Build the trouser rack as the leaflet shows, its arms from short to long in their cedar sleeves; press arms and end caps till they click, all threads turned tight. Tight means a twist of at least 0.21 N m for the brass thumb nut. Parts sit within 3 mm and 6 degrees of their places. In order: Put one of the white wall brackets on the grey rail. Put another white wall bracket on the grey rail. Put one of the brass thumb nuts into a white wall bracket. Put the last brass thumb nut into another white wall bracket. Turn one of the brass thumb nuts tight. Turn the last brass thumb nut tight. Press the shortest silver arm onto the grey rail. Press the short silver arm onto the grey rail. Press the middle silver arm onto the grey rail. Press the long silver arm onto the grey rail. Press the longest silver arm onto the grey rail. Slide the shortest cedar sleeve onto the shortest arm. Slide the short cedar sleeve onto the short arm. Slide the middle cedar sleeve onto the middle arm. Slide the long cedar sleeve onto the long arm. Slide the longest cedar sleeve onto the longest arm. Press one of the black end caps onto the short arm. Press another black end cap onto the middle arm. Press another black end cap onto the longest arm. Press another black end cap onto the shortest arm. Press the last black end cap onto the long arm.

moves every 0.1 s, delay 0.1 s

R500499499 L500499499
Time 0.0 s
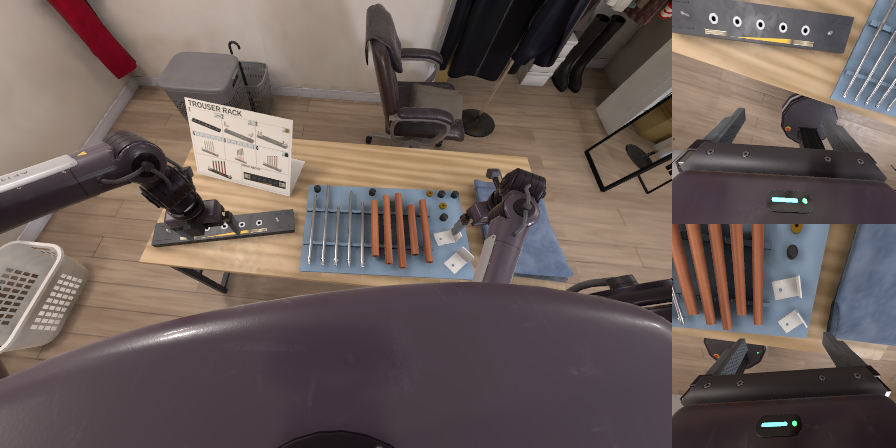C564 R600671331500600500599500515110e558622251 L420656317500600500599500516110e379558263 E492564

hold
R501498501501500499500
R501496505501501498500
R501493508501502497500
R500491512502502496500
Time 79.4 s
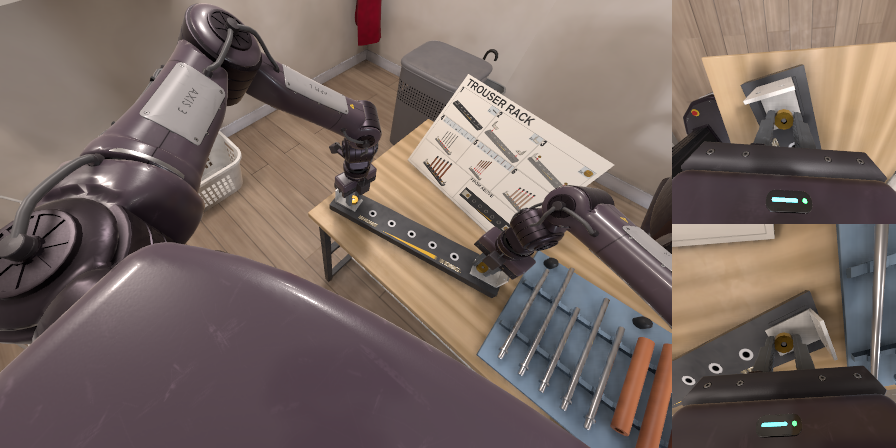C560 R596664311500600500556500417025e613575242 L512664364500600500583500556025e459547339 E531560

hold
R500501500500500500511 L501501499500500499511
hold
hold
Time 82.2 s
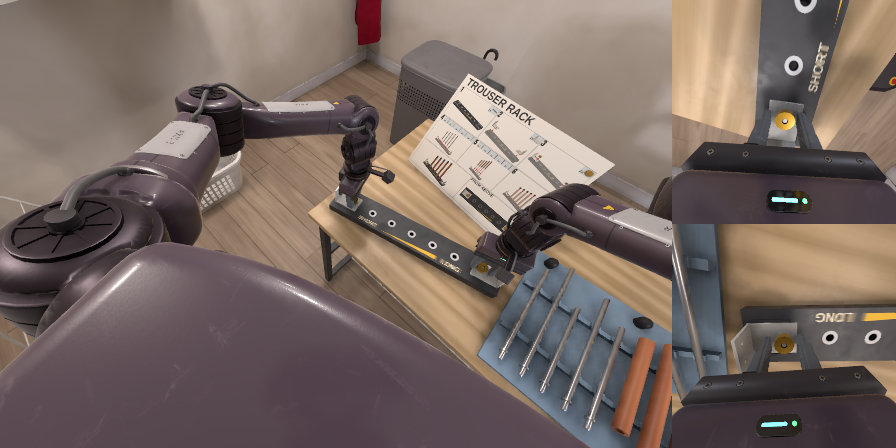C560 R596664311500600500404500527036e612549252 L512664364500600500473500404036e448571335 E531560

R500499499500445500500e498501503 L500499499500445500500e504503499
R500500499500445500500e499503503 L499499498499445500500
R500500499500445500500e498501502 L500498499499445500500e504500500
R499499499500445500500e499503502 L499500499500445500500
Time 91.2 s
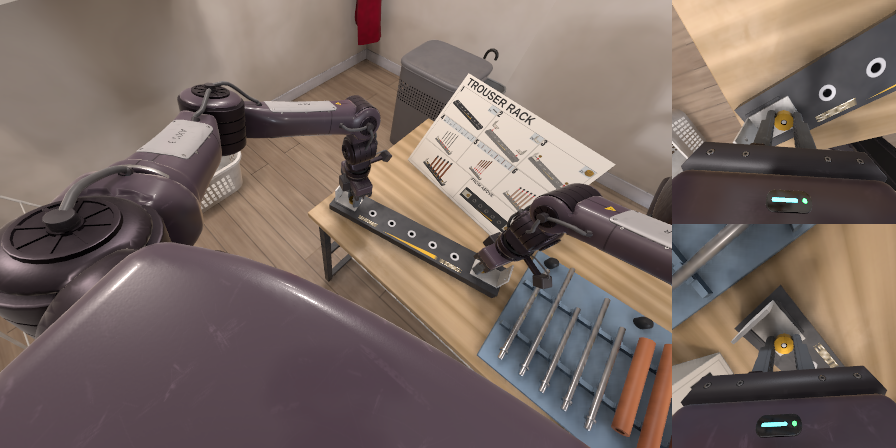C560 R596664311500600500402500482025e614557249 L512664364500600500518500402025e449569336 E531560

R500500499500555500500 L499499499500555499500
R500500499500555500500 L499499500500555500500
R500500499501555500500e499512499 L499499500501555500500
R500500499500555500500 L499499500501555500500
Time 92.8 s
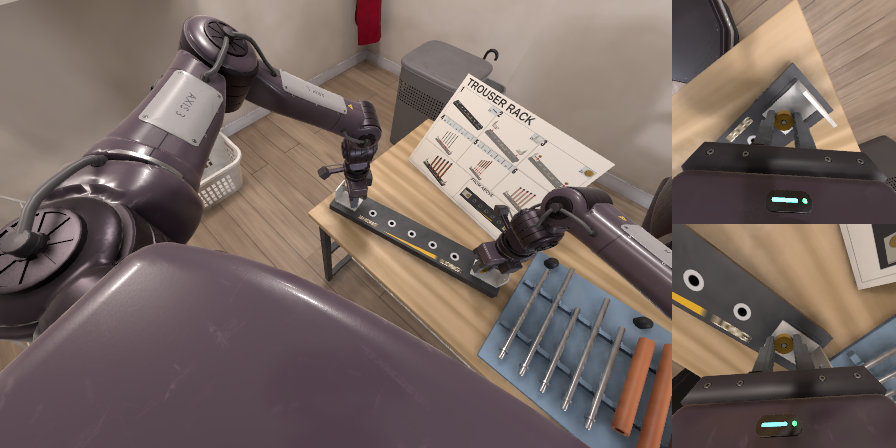C560 R596665311500600500600500494025e614573243 L511665364500600500505500600025e457550339 E531560

R500500499501555500500 L502499499500556499500
R500500499500555500500e498504500 L502499499500556499500
R500500499500551500500 L502499499500551499500
R500500499500532500500 L502499499500531499500
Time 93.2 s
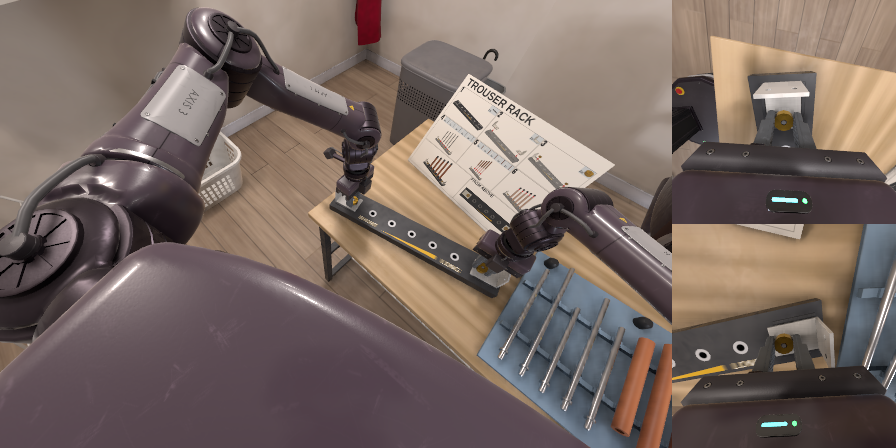C560 R596665311500600500571500429025e613573242 L511665364500600500571500570025e459548339 E531560

L501499499500511499500
R500500499500502500500
hold
hold
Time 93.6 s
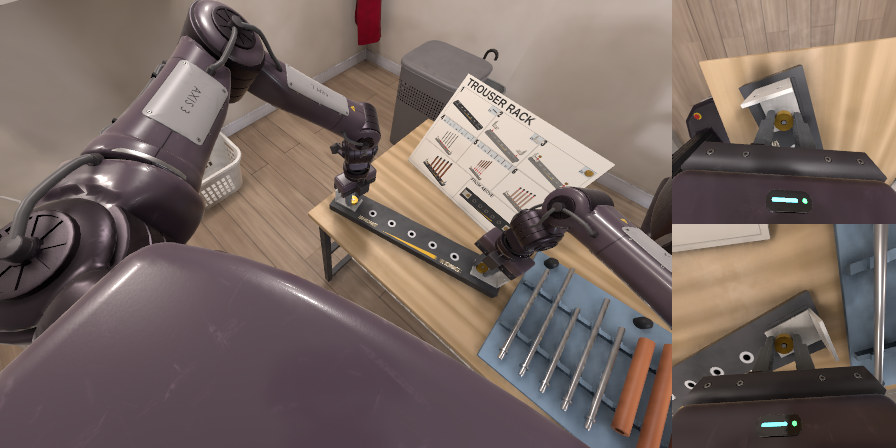C560 R596665311500600500556500417025e613575242 L511665364500600500583500556025e460546339 E531560

R500500499500500500511 L501499498500500499511
hold
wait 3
R499499499
R499498499500496500500 L499499500500496500500
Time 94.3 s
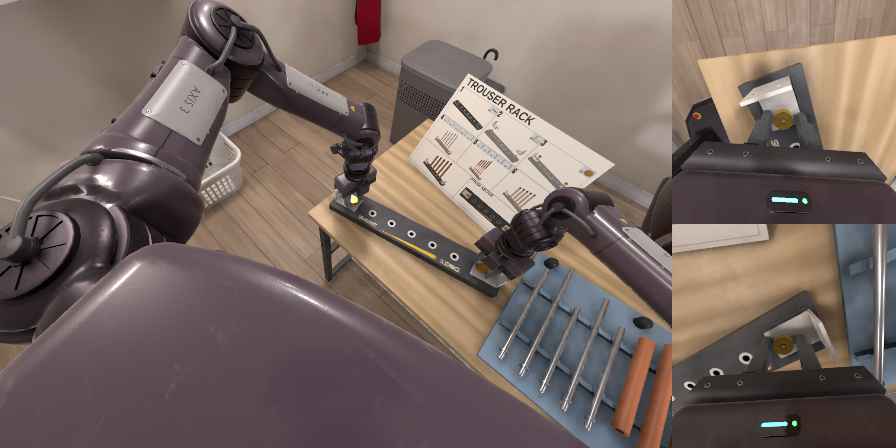C560 R596665311500600500556500417036e613575242 L512665364500600500583500556036e459546339 E531560

R499498499500476500500 L500499500500476500500
R499499499500455500500 L500500499500455500500
R499500499500447500500 L499500499500447500500
R499499499500445500500e501488506 L499499499500445500500
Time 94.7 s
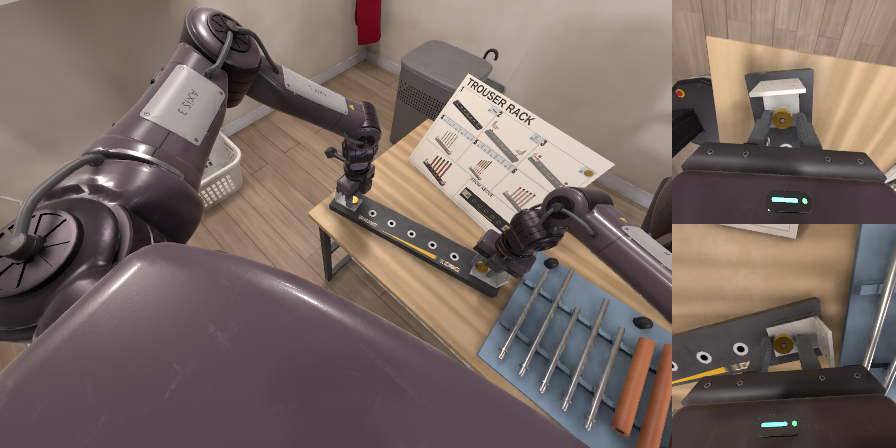C560 R596665311500600500581500442036e613573242 L512665364500600500558500581036e458549339 E531560

R500499500501444500500 L499499499500445500500
R500499499500445500500 L499500499500445500500
R500499499500445499500 L500500499500445500500
R499499500500445500500e499488508 L500499499500445500500
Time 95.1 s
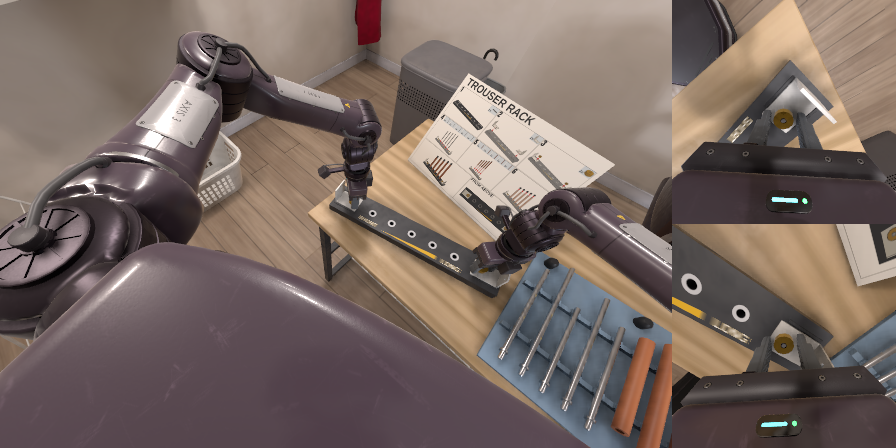C560 R596665310500600500598500522036e614568244 L512665364500600500478500598036e454555338 E531560

R499499499500445500500 L499499499500445500500
R499499499500445500500 L499500499500445500500
R500499498500445500500 L499500499500445500500
R500499499500444500500e497486510 L500499499500444500500
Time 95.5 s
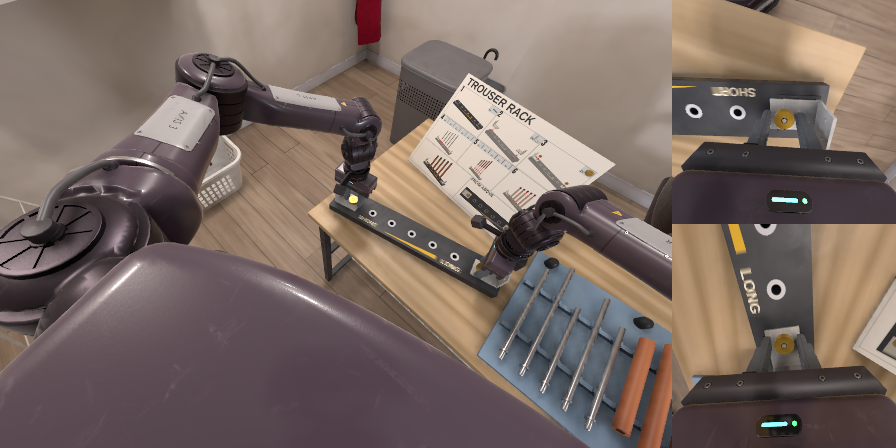C560 R596665311500600500539500592036e614562246 L512665364500600500408500539036e450562337 E531560

R500499499500445500500 L500499499500445500500
R500499499500445499500 L499499499500445500500
R499499499500445500500 L499499498500445500500e501509498
R499499499500445500500 L500499498500445500500
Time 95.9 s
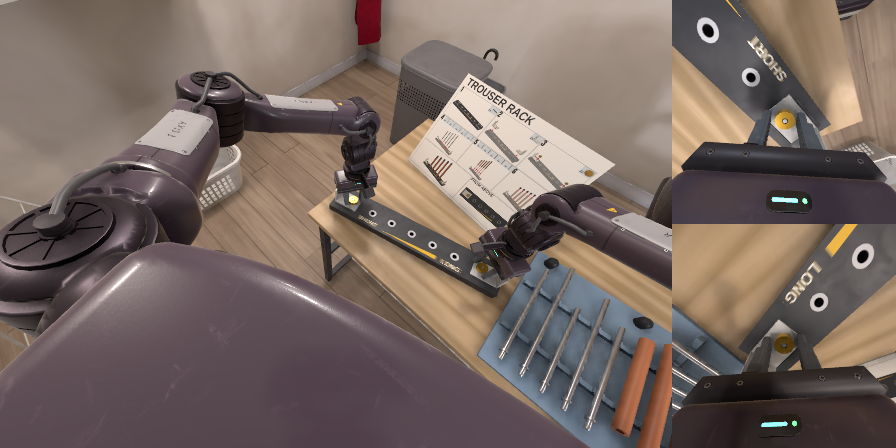C560 R596665311500600500467500594036e614557249 L512665364500600500406500466036e449566336 E531560

R500499499500445500500 L500499499500445500500
R500499499500445500500e494486511 L500500499500445500500
R500499499500445500500 L500499499500445500500
R500499499500445500500e495493505 L500499499500445500500
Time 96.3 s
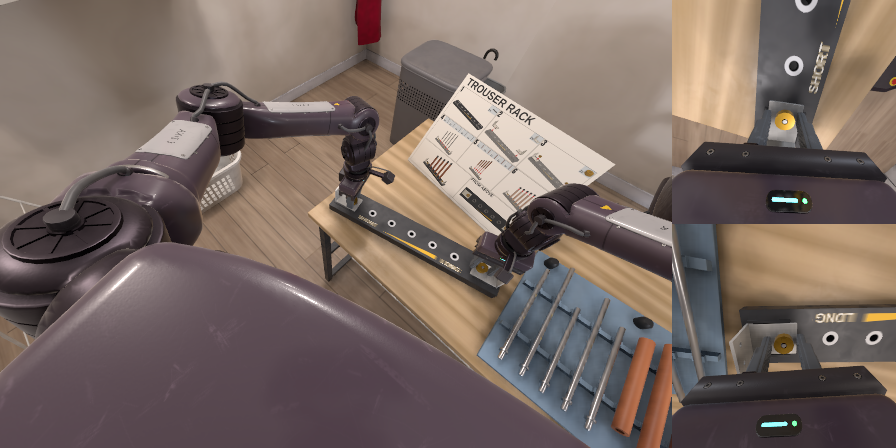C560 R596665311501600500404501528036e611550253 L512665364500600500472500404036e448571335 E531560

R500500499500445500500e498502501 L499499499500445500500
R500500499500445500500e499502501 L500499499500445500500e504501499
R500499499500445500500e498500503 L500499499499445500500
R500499499500445500500e499501501 L500499499500445500500e504497500
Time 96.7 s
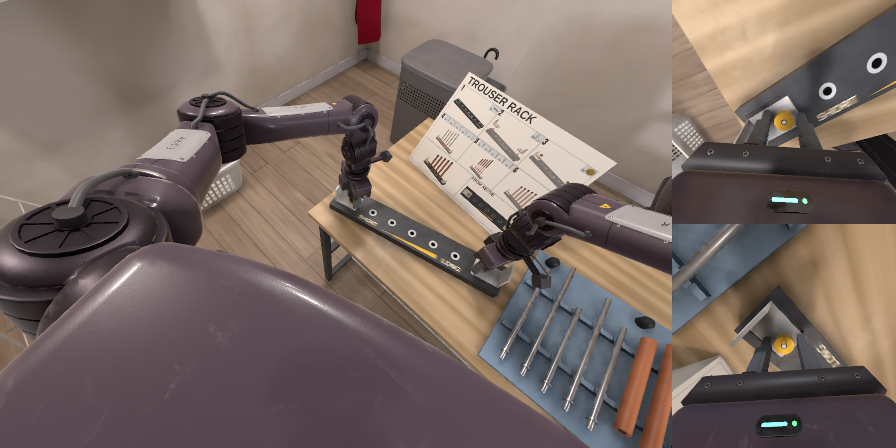C560 R596664310501600500411500455036e612549253 L512664364500600500545500410036e448573334 E531560

R499500498500445500500e499502501 L499501498500445500500
R500499499500449500464e499502503 L500498500500449500464
R500499499500468500500 L499499498500468500500
R500499499500489500500 L500499498500489500500
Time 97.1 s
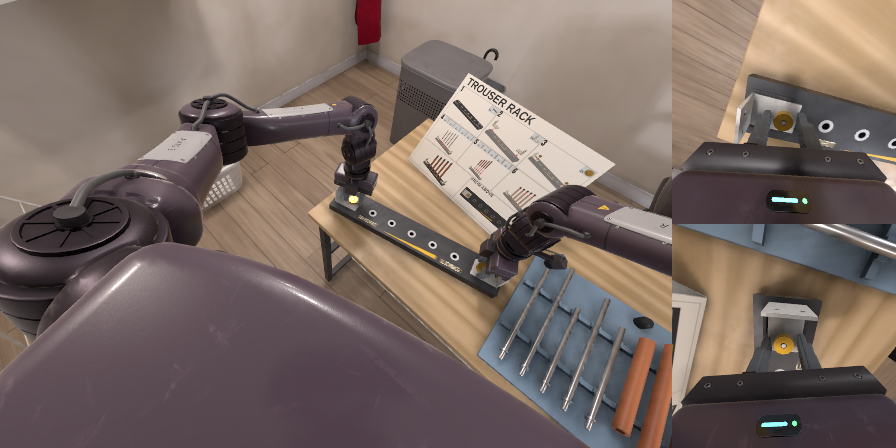C560 R596665311501600500472500404036e611549253 L512665364500600500596500471036e448574334 E531560

hold
hold
hold
R500500499500504500500 L501499499500504499500
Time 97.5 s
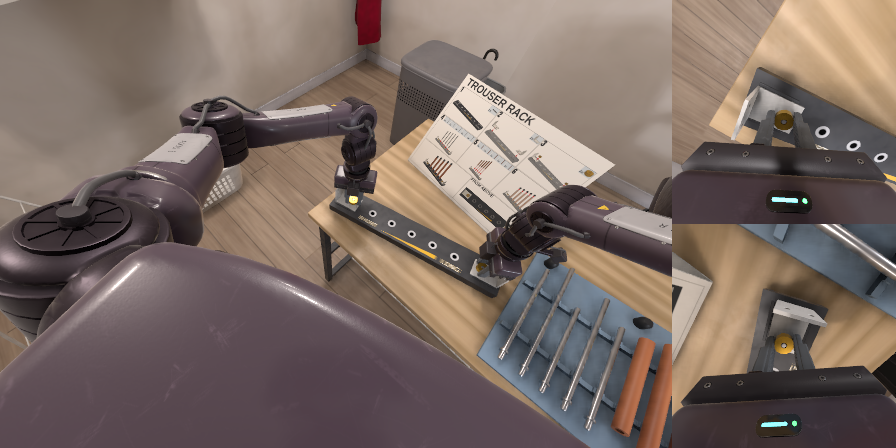C560 R596665311500600500481500402025e612549253 L512665364500600500598500481025e448575334 E531560

R500500499500524500500 L500499499500523499500
R500500499500545500500 L500499499500544500500e506491504
R500500499500553500500 L500499499500554500500
R500500499500555500500 L500499499500555499500
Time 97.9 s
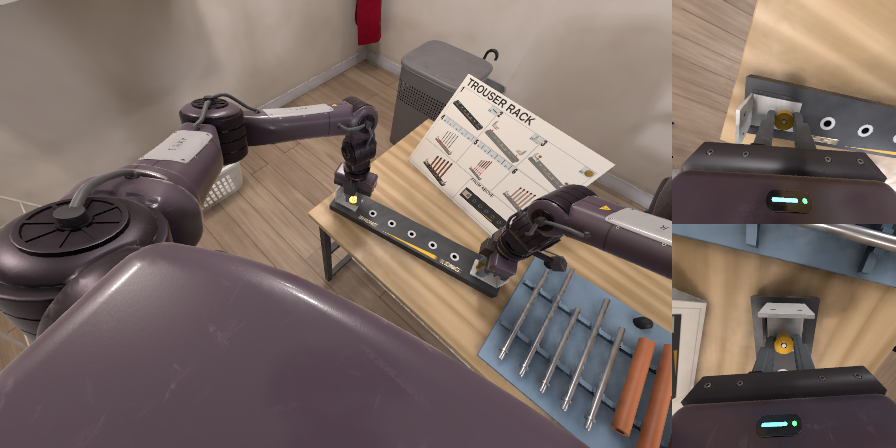C560 R596665311500600500448500415025e613552252 L512665364500600500586500449025e448573334 E531560

R500500499501555500500 L500499499500555499500
R500500499501555500500 L500499499500555499500
R500500499501555500500 L500499500500555499500e507488504
R500500499501555500500 L500499500500555500500
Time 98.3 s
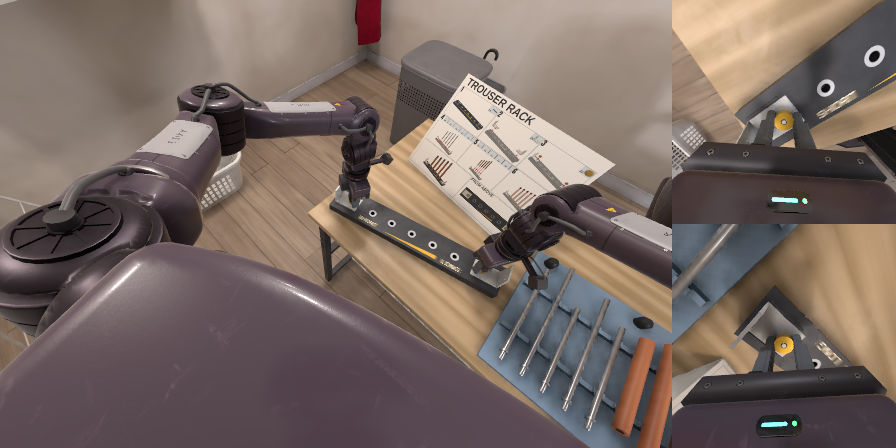C560 R596665311500600500402500482025e614558248 L512665364500600500519500402025e449569336 E531560

R500500499501555500500 L500499500501555500500
R500500499500555500500 L500499500501556499500
R500500499500555500500e498510499 L500499500500555499500
R500500499501556500500 L500499500500555500500
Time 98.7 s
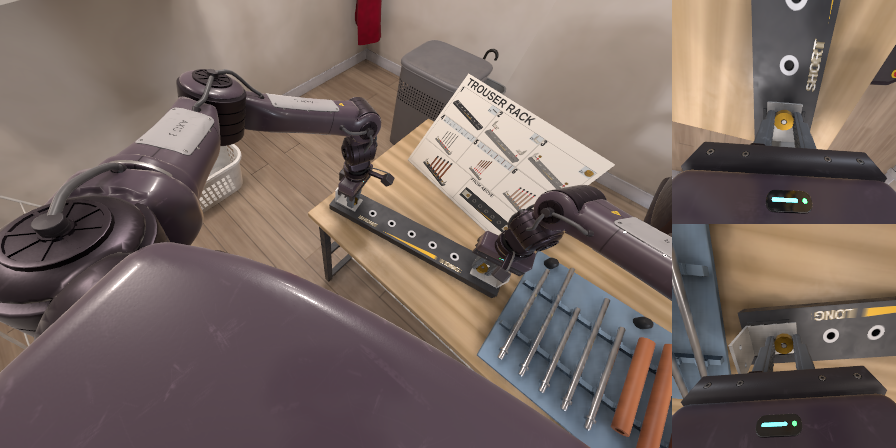C560 R596665311500600500421500561025e614564246 L512665364500600500438500421025e450564337 E531560

R500500499501555500500 L500499500501555499500e508487503
R500500499500555500500 L500499500501555499500
R500500499501555500500 L500499500501555499500
R500500499501556500500 L501499500501555499500
